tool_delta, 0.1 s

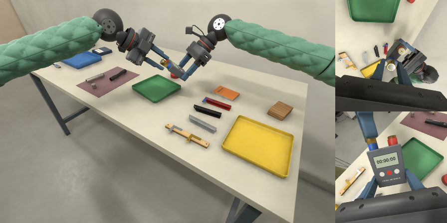R 58 307 613, -63 76 -16, -24 0 97, 70. L -18 246 573, 76 62 18, 45 -71 55, 31. Camera 442, 0 64 77, 100 0 0

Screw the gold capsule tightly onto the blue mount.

R500500500500500500490 L501500499501500441500
